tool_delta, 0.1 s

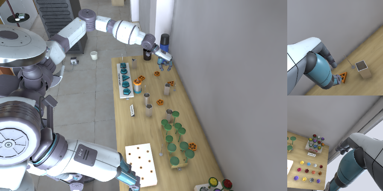R -93 484 177, 0 100 0, 99 0 -12, 119, tips 21 -14 152, 30 130 154, 6 130 155. L 170 903 1145, 9 100 -1, -99 9 10, 12, tips 22 -35 153, 23 -81 155, 9 -54 92. Base. Camera 1931, 0 72 69, 100 0 0

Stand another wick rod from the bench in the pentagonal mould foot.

R500500500500500500500t500500500i500500500 L519452510501501506499t500500500i500500500m500500500 B500500500
